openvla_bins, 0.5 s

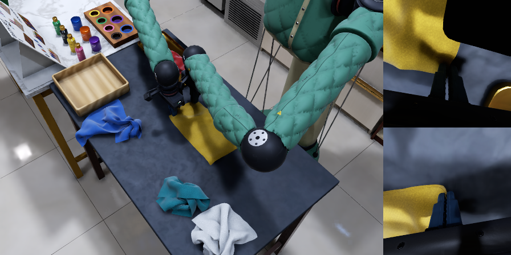R -71 -61 1387, 7 61 79, -61 -60 52, 2. L 11 -115 1423, 1 65 76, -61 -60 52, 7. Base. Camera 1104, 0 -58 -81

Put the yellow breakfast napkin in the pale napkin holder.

129 129 126 128 128 128 10 129 129 127 129 128 128 0 128 128 128
